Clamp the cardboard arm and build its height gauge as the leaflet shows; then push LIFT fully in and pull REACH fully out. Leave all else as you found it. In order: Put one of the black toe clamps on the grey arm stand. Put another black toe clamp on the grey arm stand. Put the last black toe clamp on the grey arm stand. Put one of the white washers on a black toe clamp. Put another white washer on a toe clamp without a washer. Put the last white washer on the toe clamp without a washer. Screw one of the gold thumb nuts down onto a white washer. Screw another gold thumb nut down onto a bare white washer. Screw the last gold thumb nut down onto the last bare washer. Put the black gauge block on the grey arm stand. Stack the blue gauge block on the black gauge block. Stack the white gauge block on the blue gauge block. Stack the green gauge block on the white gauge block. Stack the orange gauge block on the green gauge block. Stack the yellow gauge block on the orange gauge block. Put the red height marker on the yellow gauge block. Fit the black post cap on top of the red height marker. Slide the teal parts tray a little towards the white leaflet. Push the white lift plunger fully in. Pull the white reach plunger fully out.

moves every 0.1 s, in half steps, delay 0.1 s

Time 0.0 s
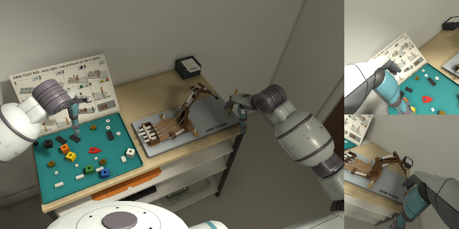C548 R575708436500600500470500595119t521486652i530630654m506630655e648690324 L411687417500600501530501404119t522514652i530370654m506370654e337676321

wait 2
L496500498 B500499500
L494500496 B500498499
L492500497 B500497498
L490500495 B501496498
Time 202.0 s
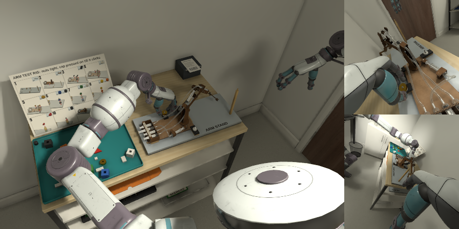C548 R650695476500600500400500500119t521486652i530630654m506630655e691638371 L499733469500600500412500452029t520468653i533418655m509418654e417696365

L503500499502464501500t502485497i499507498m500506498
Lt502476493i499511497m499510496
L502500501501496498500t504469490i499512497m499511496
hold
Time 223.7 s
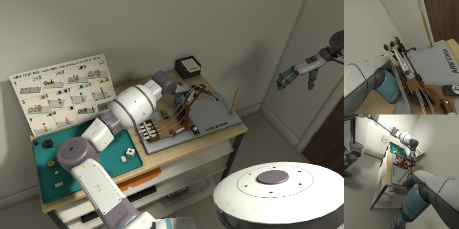C548 R650695476500600500400500500119t521486652i530630654m506630655e691638370 L519728478502600505441505420017t521464653i534426654m509429654e424693373

Lt502486497i498510497m500504498
L500506500t502484496i498511497m500505498
Lt502482495i498512496
Lm499505498
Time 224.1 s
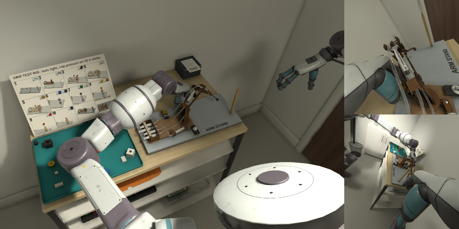C548 R650695475500600500400500500119t521486652i530630654m506630655e691638370 L519728478502600505441506420016t521464653i534426655m509429654e424693373

hold
L499498502
L499494502
L500494500t503486496i497510496
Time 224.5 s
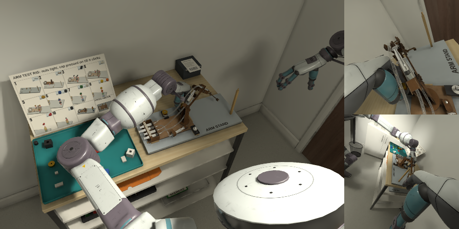C548 R650695475500600500400500500119t521486652i530630654m506630655e691638370 L519728478502600505441505420016t521464653i534426655m509429654e424693373

Lt502488498i498509497m500503499
Lt502488497
hold
hold
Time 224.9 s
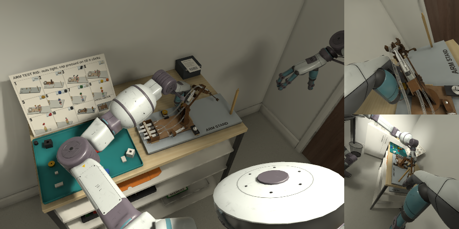C548 R650695475500600500400500500119t521486652i530630654m506630655e691638370 L519727478502600505441505420017t521464653i534426655m509429654e424693373

L499500502499500502500
L497500501498500504500
L498502499498500504500
L498502499498500504500
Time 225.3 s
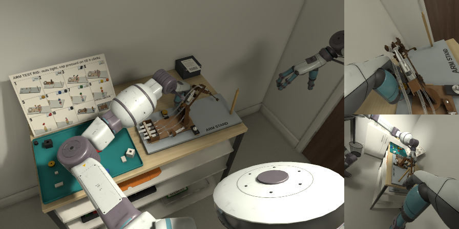C548 R650695476500600500400500500119t521486652i530630654m506630655e691638370 L518727478500600505441504420017t521464653i534426655m509429654e424693374

L498504499
L500504500
L500506500
L500506500
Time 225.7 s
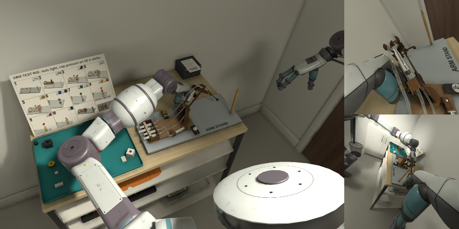C548 R650695476500600500400500500119t521486652i530630654m506630655e691638370 L518728478499600504441503420017t521464653i534426655m509429654e425692374

hold
hold
hold
L500504500
L500510500
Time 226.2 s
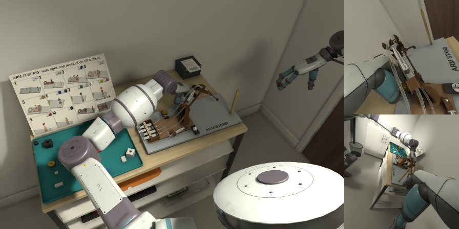C548 R650695476500600500400500500119t521486652i530630654m506630655e691638370 L518729478499600504441503420017t521464653i534426655m509429654e425693374

L500512500
L500508500
hold
hold
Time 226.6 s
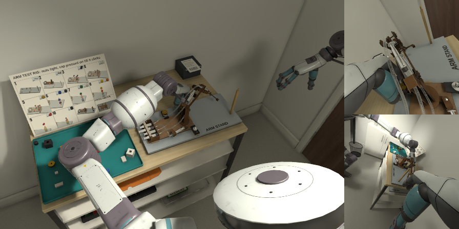C548 R650695476500600500400500500119t521486652i530630654m506630655e691638370 L518731478499600504441503420017t521464653i534426655m509429655e425694374

hold
Lt501494499i499505499m500502499
Lt500499500i500501500m500501500
L500502500t500501500i500499500m500499500
L500502500m500499500
Lt500501500i500499500m500498500
Lt500501500i500499500
Lt500505500i500495500m500495500
Lm500495500
Lt500502500
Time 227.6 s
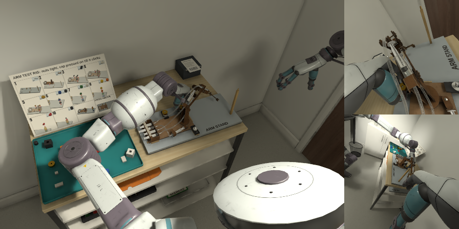C548 R650695476500600500400500500119t521486652i530630654m506630655e691638370 L518731478499600504441503420025t521469653i534421655m509424655e425694373

Lt500499500i499498500m500495500
L500500500499494497500t500497500
L500500500495484491500t500496500
L497502501494476489500e495500496
